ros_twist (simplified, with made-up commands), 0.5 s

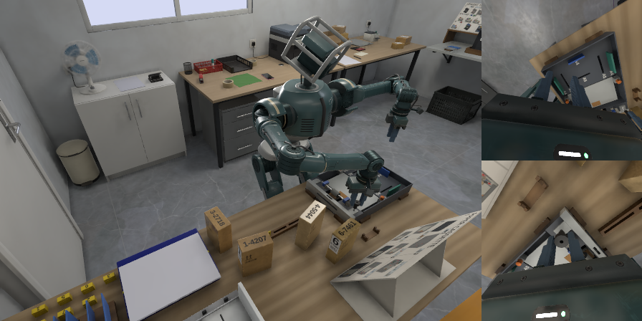R 452 -51 885, -1 -1 -100, -49 -87 1, 25. L 297 314 991, 0 0 -100, 76 -65 0, 35. Base. Camera 879 -807 1673, -70 38 -61, 49 87 -2

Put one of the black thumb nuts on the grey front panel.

right_twist: {linear: {x: -0.003, y: 0.003, z: -0.021}, angular: {x: 0.00, y: 0.00, z: 0.00}}
right_gripper: {position: 0.000}
left_twist: {linear: {x: 0.000, y: 0.000, z: 0.000}, angular: {x: 0.00, y: 0.00, z: 0.00}}
left_gripper: {position: 0.035}
cmd_vel: {linear: {x: 0.000, y: 0.000}, angular: {z: 0.000}}
